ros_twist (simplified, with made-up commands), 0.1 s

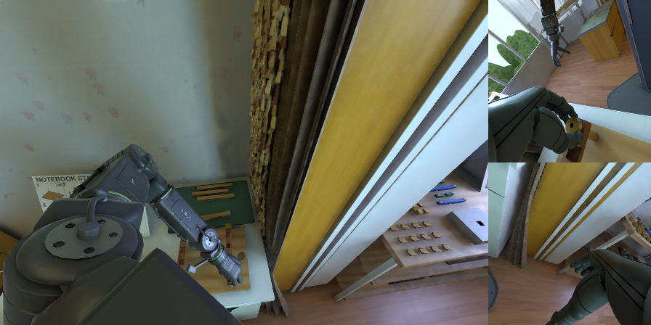R 223 -260 735, -9 -3 -100, 95 29 -10, 81, tips 13 -10 103, 18 89 104, 3 90 105, -11 90 102, -24 88 86. L 249 199 840, 0 -1 -100, -8 100 -1, 17, tips 13 -24 104, 20 -54 106, 6 -53 105, -8 -34 49, -18 -33 44. Base. Head 35 45. Camera 118 48 1598, 58 41 -70, 58 -81 0

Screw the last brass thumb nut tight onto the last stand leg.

right_twist: {linear: {x: 0.000, y: 0.000, z: 0.000}, angular: {x: 0.00, y: 0.00, z: 0.00}}
right_gripper: {position: 0.081}
right_thumb: {thumb_x: 0.000, thumb_y: 0.000, thumb_z: 0.000}
right_index: {index_x: 0.000, index_y: 0.000, index_z: 0.000}
right_middle: {middle_x: 0.000, middle_y: 0.000, middle_z: 0.000}
right_ring: {ring_x: 0.000, ring_y: 0.000, ring_z: 0.000}
right_little: {little_x: 0.000, little_y: 0.000, little_z: 0.000}
left_twist: {linear: {x: -0.002, y: -0.001, z: 0.004}, angular: {x: 0.01, y: 0.04, z: -1.72}}
left_gripper: {position: 0.003}
left_thumb: {thumb_x: 0.000, thumb_y: 0.000, thumb_z: 0.000}
left_index: {index_x: 0.000, index_y: 0.000, index_z: 0.000}
left_middle: {middle_x: 0.000, middle_y: 0.000, middle_z: 0.000}
left_ring: {ring_x: 0.000, ring_y: 0.000, ring_z: 0.000}
left_little: {little_x: 0.000, little_y: 0.000, little_z: 0.000}
cmd_vel: {linear: {x: 0.000, y: 0.000}, angular: {z: 0.00}}
head: {pan: 0.00, tilt: 0.00}
